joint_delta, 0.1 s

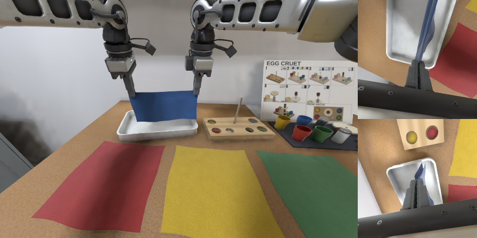R joints 129 19 -116 67 -60 87 -47, 543 -125 186, 18 0 -98, -98 4 -18, 2. L joints 129 14 -120 63 -56 84 -52, 555 105 185, 20 0 -98, -98 3 -20, 2. Torso joints 229. Base. Head -7 31. Camera 129 -11 325, 85 -10 -52, -12 -99 0

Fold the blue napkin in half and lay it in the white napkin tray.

R482468504459476472481503 L496515490498471467499498 B500500500
